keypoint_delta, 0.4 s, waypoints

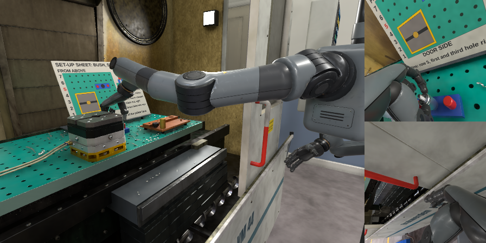R 497 376 827, -57 8 -82, -65 56 50, 96, tips 17 -13 122, 29 106 123, 6 107 125, -18 107 121. L -273 217 826, -2 100 1, 99 3 -13, 10, tips 17 -27 108, 25 -63 109, 6 -44 65, -14 -43 58. Base. Camera 1216, 0 25 97, 100 1 0

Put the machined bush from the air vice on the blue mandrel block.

R500500500499500500499500500t500500500i500500500m500500500r500500500 L499501500511499498491499501t500507501i501492500m500501503r500501503 B500500500
